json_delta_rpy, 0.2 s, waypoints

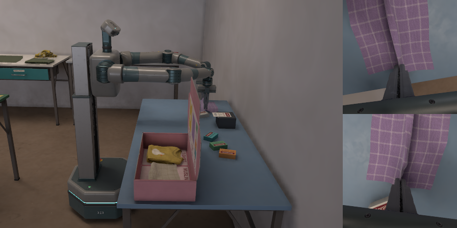R 760 -42 39, 0 0 -100, 100 -7 0, 3. L 775 198 37, 0 0 -100, -100 7 0, 3. Base. Camera 405 -2135 752, 5 94 -34, 100 -4 3

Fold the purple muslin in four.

{"right": {"position": {"x": -1.1, "y": -1.2, "z": 28.9}, "rotation": {"roll": -0.1, "pitch": 0.1, "yaw": 0.2}}, "left": {"position": {"x": 0.0, "y": 0.6, "z": 28.8}, "rotation": {"roll": 0.1, "pitch": 0.2, "yaw": 0.1}}, "base": {"forward": 0.0, "left": -0.2, "turn_left": 0.0}}
